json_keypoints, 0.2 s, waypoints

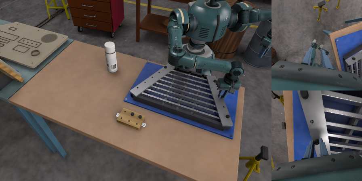R 499 -64 89, 0 0 -100, -20 -98 0, 17. L 325 246 209, 0 0 -100, 38 -92 -1, 28. Base. Camera 1094 -680 936, -65 12 -75, 18 98 0
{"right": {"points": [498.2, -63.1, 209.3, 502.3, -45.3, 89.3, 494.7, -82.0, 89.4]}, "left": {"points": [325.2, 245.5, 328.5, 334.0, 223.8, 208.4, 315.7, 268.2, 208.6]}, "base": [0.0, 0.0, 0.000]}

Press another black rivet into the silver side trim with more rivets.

{"right": {"points": [498.0, -63.2, 203.1, 500.5, -53.9, 83.1, 496.5, -73.5, 83.2]}, "left": {"points": [324.9, 245.5, 329.2, 333.7, 223.8, 209.1, 315.4, 268.2, 209.3]}, "base": [-0.1, -0.1, 0.000]}
